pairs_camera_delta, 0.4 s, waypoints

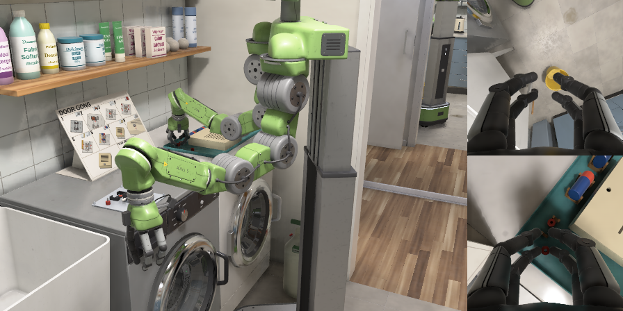R -254 -72 2219, -9 66 75, 98 -7 18, 10, tips 18 -13 146, 18 13 146, -18 15 148, -18 -14 148. L -205 248 1154, 5 96 28, 61 19 -77, 24, tips 18 20 147, 18 -20 147, -18 -20 146, -18 20 146. Base. Camera 1573, 0 -94 -34

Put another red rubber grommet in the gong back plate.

R: position x=-10 y=-2 z=-54 rotation rx=+0.5 ry=-0.2 rz=+0.6 grip=+1 thumb thumb_x=+0 thumb_y=+0 thumb_z=+0 index index_x=+0 index_y=+1 index_z=+0 middle middle_x=+0 middle_y=-3 middle_z=-2 ring ring_x=+0 ring_y=+3 ring_z=-2 | L: position x=+0 y=+1 z=-1 rotation rx=-0.1 ry=+0.0 rz=+0.0 grip=-1 thumb thumb_x=+0 thumb_y=+0 thumb_z=+0 index index_x=+0 index_y=+0 index_z=+0 middle middle_x=+0 middle_y=+0 middle_z=+0 ring ring_x=+0 ring_y=+0 ring_z=+0 | base forward=+1 left=+0 turn_left=+0.0
